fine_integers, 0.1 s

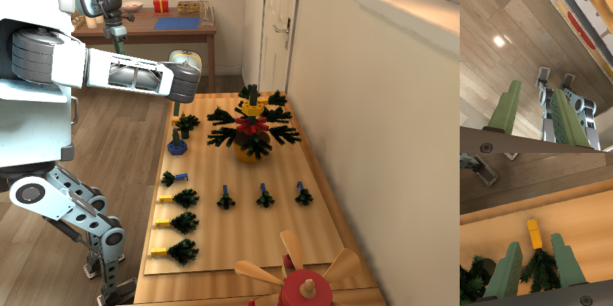R 460 -28 79, -17 12 -98, 56 83 0, 34. L 377 266 245, -1 0 -100, 3 -100 0, 34. Base. Camera -39 -1031 700, 49 63 -61, 79 -61 0
45974,-2827,7853,-8584,-28147,-906,3377,37710,26609,24471,31394,516,-80,3377,0,0,0

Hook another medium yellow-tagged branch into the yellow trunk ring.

45905,-2826,7493,-8623,-28139,-910,3377,37697,26596,24472,31385,520,-88,3377,7,4,-5
